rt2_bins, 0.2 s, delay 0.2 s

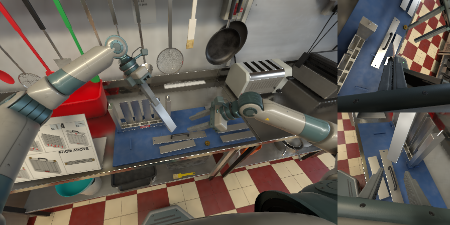R 482 -199 193, 35 59 -73, 90 -42 9, 52. L 565 -44 282, -29 -43 -86, -71 -50 49, 1. Base. Head -12 49. Camera 133 -18 709, 64 -13 -75, -20 -98 0

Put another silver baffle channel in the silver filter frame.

0 125 104 117 101 136 137 151 128 125 126 138 108 109 255 128 128 128 128 128
